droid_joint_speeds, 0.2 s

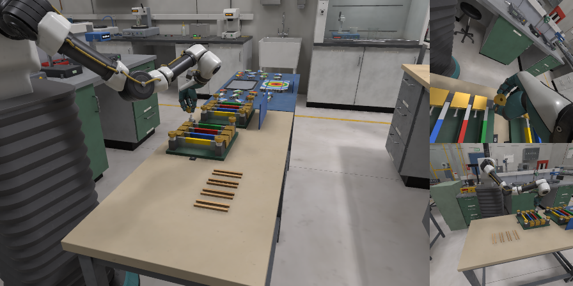R joints 38 23 69 58 -107 -81, 512 -313 967, -2 1 -100, 9 100 1, 24, tips 15 27 124, 21 65 126, 4 67 126, -12 59 122, -27 61 109. Torso joints 459. Base. Camera -470 -1043 1381, 77 47 -43, 52 -86 -1

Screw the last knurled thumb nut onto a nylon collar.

[0.21, -0.10, -0.42, -0.15, 0.12, -0.20, 0.91, 0.000, 0.000, 0.000, -0.002, 0.006, -0.003, 0.002, 0.005, -0.001, 0.000, 0.000, 0.000, 0.000, 0.000, 0.000, 0.000, 0.000, 0.000, 0.00]
